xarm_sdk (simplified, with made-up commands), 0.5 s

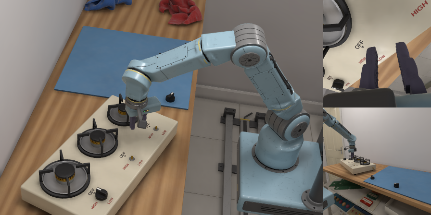R 554 128 158, 2 0 -100, -85 -53 -2, 24. Base. Camera 428 1342 1252, 3 -77 -64, -99 -12 9
arm.set_servo_cartesian([553.6, 128.4, 158.3, -179.1, -0.3, -57.8])
arm.set_gripper_position(279)
base.move(0.0, 0.0, 0.0)

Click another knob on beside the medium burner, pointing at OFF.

arm.set_servo_cartesian([528.1, 19.3, 154.8, -179.1, 0.2, -78.3])
